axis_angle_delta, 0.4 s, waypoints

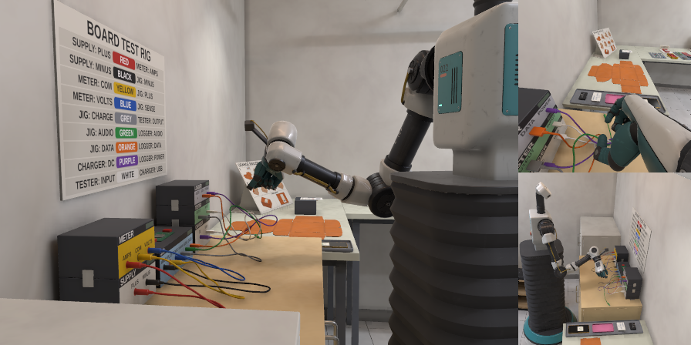R 417 -471 1043, 52 -22 -83, -40 -92 -1, 12, tips 17 28 107, 17 66 108, 7 44 74, -10 41 66, -21 39 59. Base. Camera 501 801 1198, -8 -99 -8, -100 8 -1

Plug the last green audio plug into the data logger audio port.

position: -3.7 -8.7 -3.0; rotation: 0.05 0.10 -0.99 16.2; gripper: 1.2; thumb: 0.0 0.0 0.1; index: 0.0 0.0 0.0; middle: 0.0 0.0 0.0; ring: 0.0 0.0 -0.1; little: 0.0 0.0 0.0
base: 0.0 0.0 0.0
